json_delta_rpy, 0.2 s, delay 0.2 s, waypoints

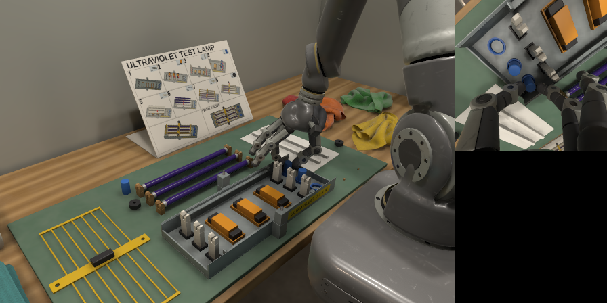R 440 -219 62, 13 14 -98, 67 72 20, 21, tips 0 -23 174, 30 96 176, 0 21 178, -30 95 176. Base. Camera -7 495 565, 59 -63 -50, -72 -69 1

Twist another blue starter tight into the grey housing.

{"arm": {"position": {"x": 1.4, "y": -1.4, "z": -6.0}, "rotation": {"roll": 1.9, "pitch": -2.0, "yaw": 21.3}, "thumb": {"thumb_x": 0.0, "thumb_y": -4.1, "thumb_z": 1.8}, "index": {"index_x": 0.0, "index_y": 29.0, "index_z": -19.0}, "middle": {"middle_x": 0.0, "middle_y": -3.5, "middle_z": 0.0}, "ring": {"ring_x": 0.0, "ring_y": 30.0, "ring_z": -19.0}}, "base": {"forward": 0.8, "left": 0.0, "turn_left": 0.0}}
